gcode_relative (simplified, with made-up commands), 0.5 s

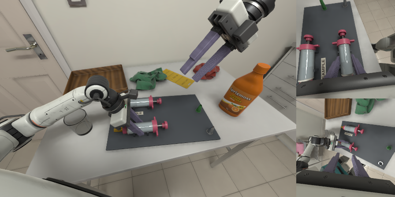R 467 -38 1173, -28 50 -82, 37 -73 -58, 51. L 388 115 919, 12 -42 -90, -94 -34 3, 44. Base. Head 14 45. Camera 149 20 1360, 68 17 -71, 24 -97 0

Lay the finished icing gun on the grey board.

T2 G91 G1 X0.6 Y0.0 Z0.5 A0.2 B0.1 C-0.5 S59.4
